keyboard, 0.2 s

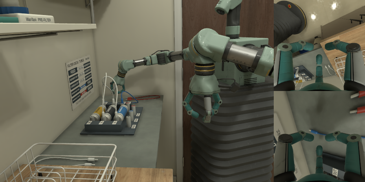R -197 468 1668, -40 89 21, 61 43 -66, 33, tips 0 -24 132, 21 12 132, -21 12 133. L 199 299 695, 0 100 1, -6 1 -100, 32, tips 0 24 133, 21 -13 132, -21 -13 133. Base. Camera 552, -2 27 96, 100 6 0

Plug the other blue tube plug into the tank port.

R> a18 f4 w3 i3 q7 j1
